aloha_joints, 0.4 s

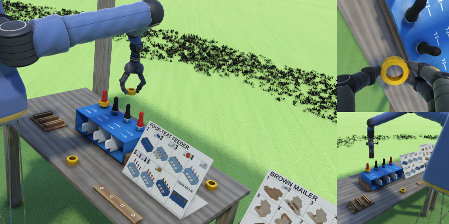R joints 103 19 -124 79 -63 17 9, 903 -125 284, 0 0 -100, -79 62 0, 47, tips 0 -33 176, 15 37 178, -15 35 178. Torso joints 884. Base. Camera -664 -1280 1093, 79 45 -43, 55 -83 14
[1.803, 0.336, -2.162, 1.381, -1.104, 0.300, 0.149, 0.31, 0.000, -0.033, 0.176, 0.015, 0.037, 0.178, -0.015, 0.035, 0.178, 0.884, 0.000, 0.000, 0.000]

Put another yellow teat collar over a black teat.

[1.860, 0.343, -2.198, 1.475, -1.072, 0.312, -0.065, 0.21, 0.000, -0.005, 0.166, 0.015, 0.015, 0.172, -0.015, 0.011, 0.171, 0.883, 0.000, 0.000, 0.000]
